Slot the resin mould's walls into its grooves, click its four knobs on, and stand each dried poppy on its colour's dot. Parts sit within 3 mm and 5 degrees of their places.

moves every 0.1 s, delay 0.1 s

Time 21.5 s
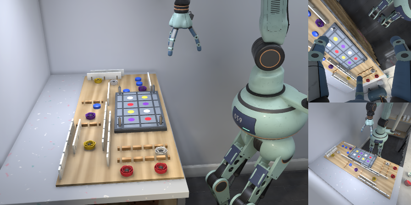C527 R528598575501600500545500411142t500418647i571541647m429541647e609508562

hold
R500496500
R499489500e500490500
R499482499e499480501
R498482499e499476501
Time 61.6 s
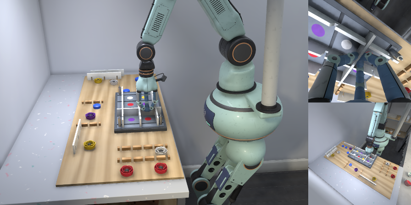C527 R493655545502600497510497401000t500489645i504505645m494505645e532515553

Rt500497500i504502500m496502500
Rt500494500i509504500m492503500
Rt500492500i510503500m492503500
Rt500493501i509503501m493502501
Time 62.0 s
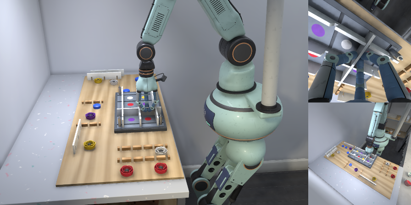C527 R493655545503600497510497401012t500484645i510508646m489507645e532515553

Rt500499501i505501501
Rm497501501
hold
Rm498501501
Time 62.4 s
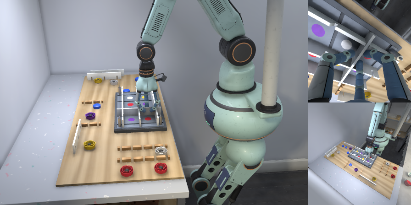C527 R493655545502600497510497401021t500481646i516509646m484509646e532515553

Rm498501502
hold
Rm498501502
R500501499m498501501
R500496498t500499501i502501501m497502501
R500483499t500499500m497502500
R497474507m499501499
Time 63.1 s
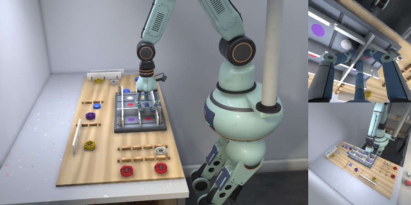C527 R493653545502600497510497401024t500480647i517510647m482510648e535513553

R489478525
R481486540i500500499m501499499
R477493546
R477498548
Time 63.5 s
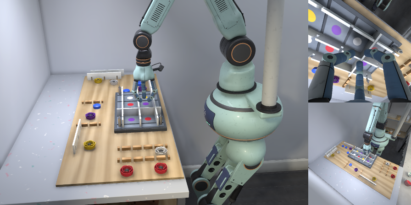C527 R488645557502600496510496401024t500480646i518510647m482510646e537512560

R478500548501500500500
R478500547
R477500548502500500500
R478500547
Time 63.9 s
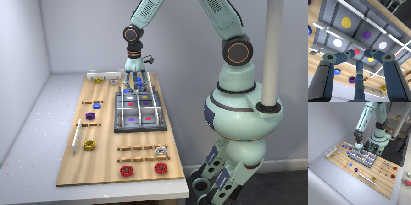C527 R477645580503600497510497401024t500480646i518510646m482510646e531516569

R478501547501500499500
R478501547
R477500548501500500500
R477500547
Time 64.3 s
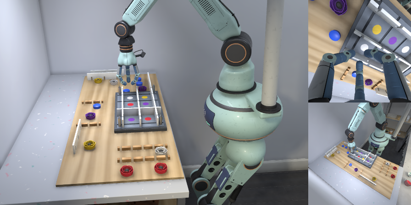C527 R468645598504600497510497401024t500480646i518510646m482510646e524523578

R478500547502500500500
R478500548
R478500547
R477501547501500500500
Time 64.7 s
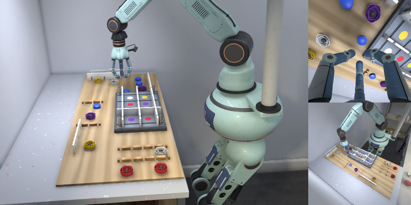C527 R457645622505600498511498401024t500480646i518510646m482510646e518533589

R477501547
R477501548
R478501548501500500500
R478503547
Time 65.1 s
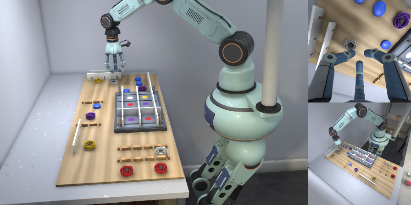C527 R448645640505600499511498401024t500480646i518510646m482510646e512549600

R478507544
R482512536
R490517521
R496516507
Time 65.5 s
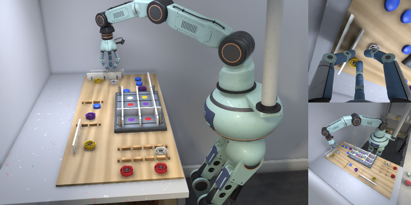C527 R441649657506600499510498401024t500480646i518510646m482510646e507571610

hold
hold
R499500500501500500500
hold
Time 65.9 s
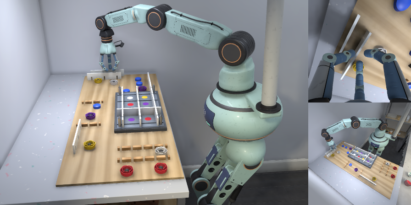C527 R440653658505600500511499401024t500480646i518510646m482510646e507572610

hold
R500506500
R500513499t500504500i496498500m504498500
R500516499
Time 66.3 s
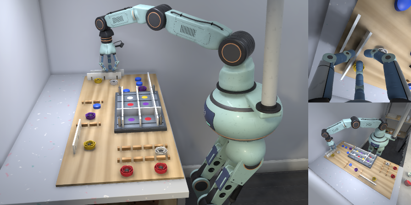C527 R440655658505600500511500401024t500480646i518510646m483510646e507573610

R500514500t500504500m504498500
R500508500t500504500i496498500m504498500
Rt500504500i496498500m504498500
Rt500504500i496498500m504498500
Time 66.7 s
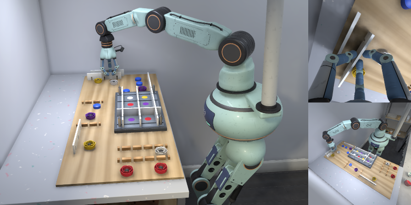C527 R440659658506600500511500401013t500486646i513508646m487507647e506575610

Ri496498500m504497500
Rt500499500i496497500m500499500
Ri496497500
R500498500
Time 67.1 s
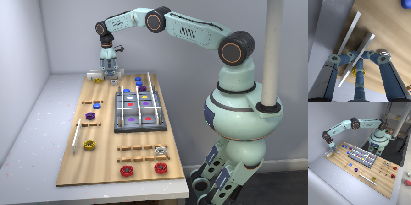C527 R440659658505600500511500401009t500485647i509506647m489506647e506575610

R500496500t500519490i481488486m522487485
R500494500t500534476i466479464m538478464
R500493500t500542464i460476446m542475447
R500495500t500540465i461476446m540476447
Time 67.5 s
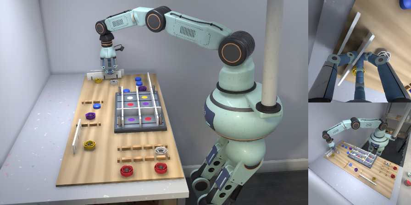C527 R440657658505600500511500401000t500489646i505504645m495504644e507574610

R500498500t500538467i461476447m540476448
hold
hold
R501485498
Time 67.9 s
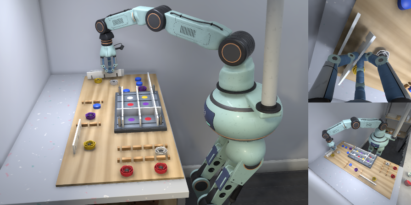C527 R440656658505600500511500401000t500490645i504505645m495505644e507574610

R504471494
R510465481
R517468468
R523477459500499501500
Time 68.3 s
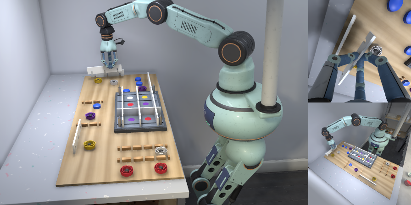C527 R443645652505600500511500401000t500490645i504505645m495505644e510554604

R526488455499499501500
R527495452
R526499452499500500500
R526500451
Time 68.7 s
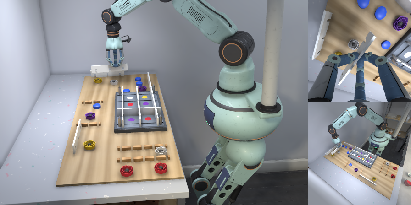C527 R455640629503600500511500401000t500490645i504505645m495505644e519533591

R526500453499500500500
R527500452
R527500452499500500500
R526500452
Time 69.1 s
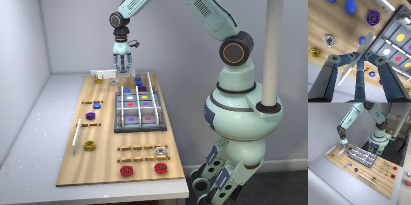C527 R465640611502600500512500401000t500490645i504505645m495505644e527521580

R526500453498500500500
R526500453498500501500
R526500453
R526500453
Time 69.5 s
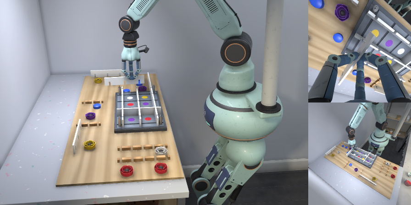C527 R477640590501600499511499401000t500490645i504505645m495505644e535514570

R525501453499500500500
R524502455
R523504459499500501500
R517508469
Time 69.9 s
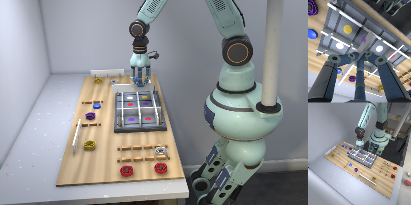C527 R489641568500600499511499401000t500490645i504505645m495505644e543509562

R510510481
R504507492
hold
hold
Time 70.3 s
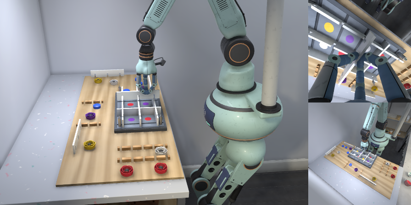C527 R492644563500600498511498401000t500490645i504505645m495505644e542509561

hold
R499505500499501500500
R499511500498501500500
R499514500
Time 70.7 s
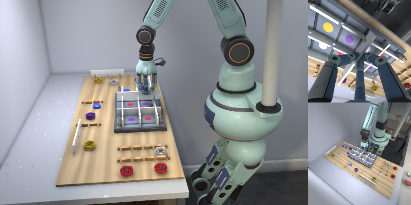C527 R492645563500600497511497401000t500490645i504505645m495505644e540510561

R500514500
R501511500
R500509500
R500510500
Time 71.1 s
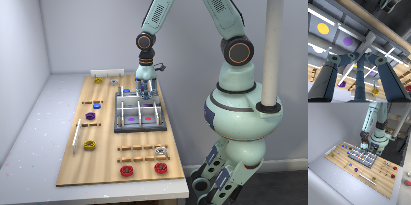C527 R492651563500600496510496401000t500490645i504505645m495505644e536513561

R500512500
R500508500
R500502499
R500500500
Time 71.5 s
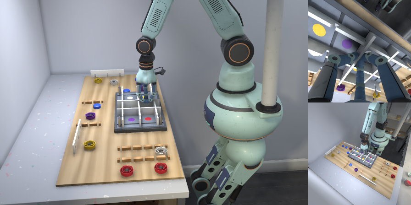C527 R492654563500600496510496401000t500490645i504505645m495505644e533514562

R500500502
R500501501
R500501499
R500502499
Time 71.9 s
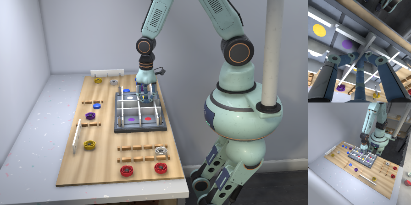C527 R492655563500600496511496401000t500490645i504505645m495505644e533515562

R500503500
hold
hold
Rt500530478i467478463m534479464
Rt500511494i486491490m514491491
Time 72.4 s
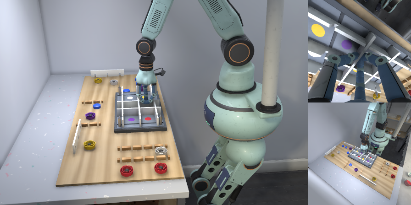C527 R492655563500600496511496401000t500490645i504505645m495505644e532515562

Rt500499500i501500500m499500500
Rt500497500i502501500m498501500
Rt500496500i503502500m496502500
Rt500493500i508503500m493503500
